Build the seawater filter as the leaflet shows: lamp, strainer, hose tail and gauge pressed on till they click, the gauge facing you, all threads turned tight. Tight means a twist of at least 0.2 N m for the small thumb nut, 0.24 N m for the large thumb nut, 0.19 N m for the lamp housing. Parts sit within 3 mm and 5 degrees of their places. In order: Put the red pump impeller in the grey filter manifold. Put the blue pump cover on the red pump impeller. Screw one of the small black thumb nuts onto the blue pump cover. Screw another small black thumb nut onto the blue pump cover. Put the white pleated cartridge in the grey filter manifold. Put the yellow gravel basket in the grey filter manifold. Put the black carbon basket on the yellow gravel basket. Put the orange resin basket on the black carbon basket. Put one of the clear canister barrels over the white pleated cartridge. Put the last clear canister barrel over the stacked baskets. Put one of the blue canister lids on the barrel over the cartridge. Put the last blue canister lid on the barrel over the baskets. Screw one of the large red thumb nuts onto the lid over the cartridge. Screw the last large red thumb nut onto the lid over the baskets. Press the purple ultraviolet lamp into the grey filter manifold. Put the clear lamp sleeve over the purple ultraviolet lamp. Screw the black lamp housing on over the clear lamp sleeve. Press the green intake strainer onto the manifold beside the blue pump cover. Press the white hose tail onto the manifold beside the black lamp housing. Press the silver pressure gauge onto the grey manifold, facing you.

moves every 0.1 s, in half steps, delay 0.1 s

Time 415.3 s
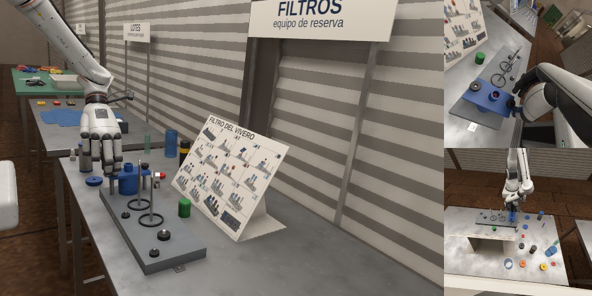C517 R422595483500600499547499412036t515535677i534593678m509593678r486557594l470556584e361463444

R527498506t508501500
R528498498t508505500
R526500489t505507499
R519500476t502509499
R509498469t500507499
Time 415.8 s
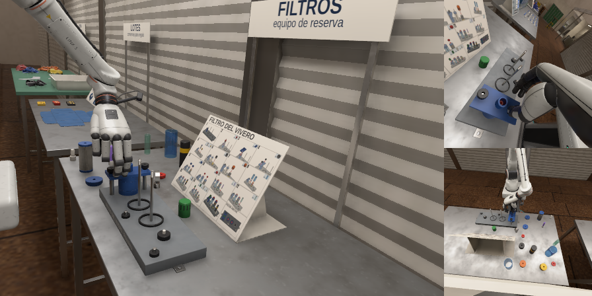C517 R429595483500600500547500412037t525535678i534593678m509593678r486557594l470556584e364464446

R495498465t498506499
R482498470t497503499
R471498479t494501499
R463498491t492499500
R464500509t493496501
